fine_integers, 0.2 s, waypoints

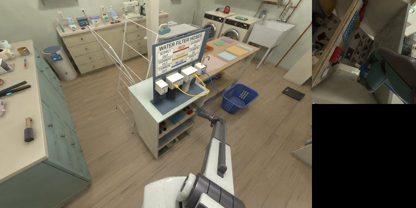R 787 -254 742, 97 9 -23, -5 99 16, 0, tips 19 35 106, 19 58 103, 7 32 74, -8 28 68, -16 30 59. Base. Head 0 49. Camera 32 170 1682, 66 0 -75, 0 -100 0
78747,-25397,74155,678,18025,1840,0,1912,3462,10568,1929,5768,10323,695,3182,7406,-784,2827,6802,-1647,2979,5895,0,0,0,1,8491

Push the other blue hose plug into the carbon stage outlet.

77655,-26036,77164,-804,17712,1303,1,2165,5873,8517,2403,3600,8624,687,3177,7238,-787,2843,6448,-1645,3084,5836,18,0,5,5,8474
